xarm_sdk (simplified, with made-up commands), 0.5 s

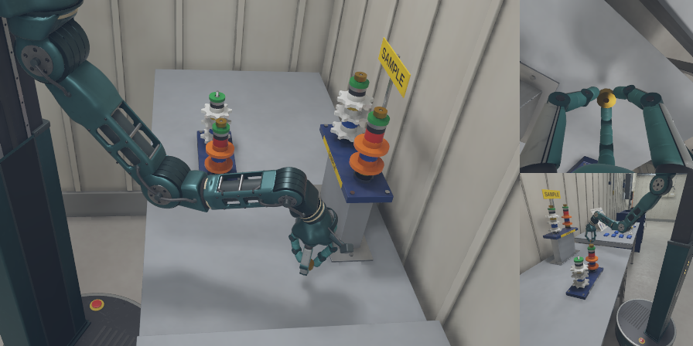R 614 101 88, 1 0 -100, -84 -54 -1, 25, tips 0 -21 153, 18 11 153, -17 10 152. Base. Camera 728 -744 995, -22 75 -62, 93 35 9
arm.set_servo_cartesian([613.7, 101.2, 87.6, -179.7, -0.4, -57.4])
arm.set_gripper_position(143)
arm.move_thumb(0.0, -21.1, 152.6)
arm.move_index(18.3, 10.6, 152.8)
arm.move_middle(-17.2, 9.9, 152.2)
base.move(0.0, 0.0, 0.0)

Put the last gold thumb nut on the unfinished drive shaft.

arm.set_servo_cartesian([533.4, 192.2, 127.5, -180.0, -0.1, -35.3])
arm.set_gripper_position(55)
arm.move_thumb(0.0, -14.2, 150.4)
arm.move_index(9.4, 4.6, 148.8)
arm.move_middle(-10.2, 4.9, 149.2)
